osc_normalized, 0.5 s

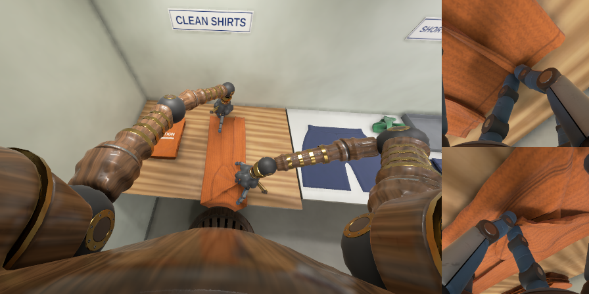R 365 -71 838, 0 36 -93, -7 93 36, 0, tips 0 -12 184, 115 0 177, -8 2 180, -115 0 177. L 860 66 840, 12 14 -98, 0 99 14, 0, tips 0 12 182, 129 0 171, 0 -5 182, -116 0 177. Base. Head 5 60. Camera 105 4 1698, 49 4 -87, 9 -100 0

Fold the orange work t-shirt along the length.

[0.024, -0.032, -0.006, 0.019, -0.013, 0.033, 1.00, 0.000, 0.000, 0.000, 0.000, 0.000, 0.000, 0.000, 0.000, 0.000, 0.000, 0.000, 0.000, 0.000, -0.014, -0.010, 0.000, 0.000, 0.000, 1.00, 0.000, 0.000, 0.000, 0.000, 0.000, 0.000, 0.000, 0.000, 0.000, 0.000, 0.000, 0.000, 0.000, 0.000, 0.000, 0.000, 0.000]
